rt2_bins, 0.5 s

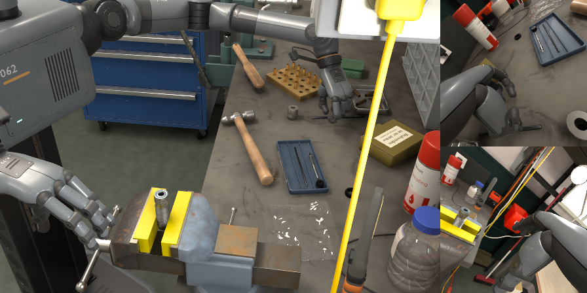R 498 -234 245, 32 10 -94, 91 26 34, 96, tips 17 -13 122, 29 106 123, 6 107 125, -18 107 121. L 559 547 28, 0 -1 -100, -84 54 0, 8, tips 17 -29 107, 25 -64 109, 6 -44 75, -13 -40 67. Camera 936 -483 728, -47 65 -60, 81 58 0

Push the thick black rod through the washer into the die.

0 128 128 128 128 128 128 0 128 128 128 128 128 128 128 128 128 128 128 128 127 156 128 127 128 145 233 128 128 128 128 128 128 128 128 128 128 128 128
